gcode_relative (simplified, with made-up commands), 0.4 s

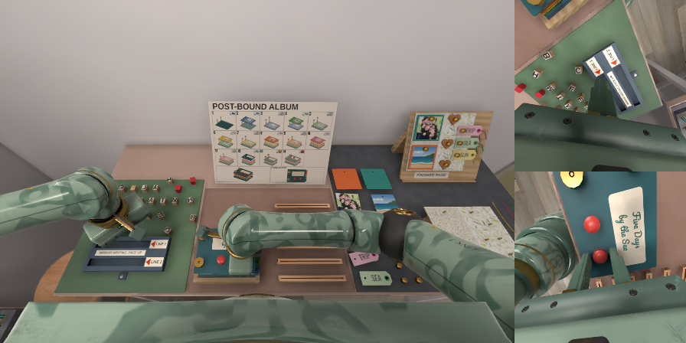R 245 46 890, 0 10 -99, 100 1 0, 31. L 290 300 942, -1 1 -100, -72 70 1, 0. Base. Head 0 54. Camera 107 0 1472, 58 0 -81, 0 -100 0

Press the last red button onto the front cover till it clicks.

T1 G91 G1 X0.0 Y1.2 Z10.1 A-5.2 B0.0 C0.0 S30.5
